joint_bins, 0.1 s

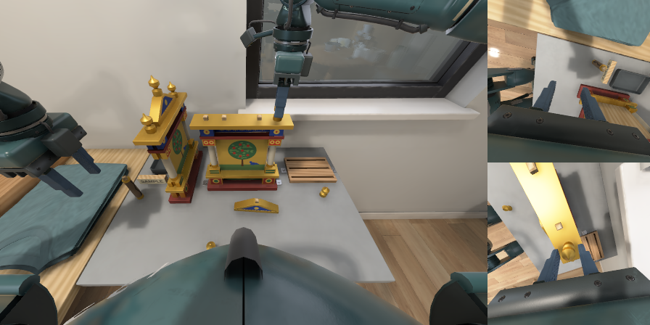R joints 119 23 -100 82 -64 94 -23, 483 -87 301, 0 1 -100, 99 -15 0, 36. L joints 116 81 -96 128 -74 103 -41, 317 328 231, 0 0 -100, 100 1 0, 48. Torso joints 303. Base. Head 0 46. Camera 110 0 492, 70 0 -72, 0 -100 0

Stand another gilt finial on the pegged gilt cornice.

132 127 131 124 131 134 127 83 128 128 128 128 128 128 128 112 128 128 128 128 128 128
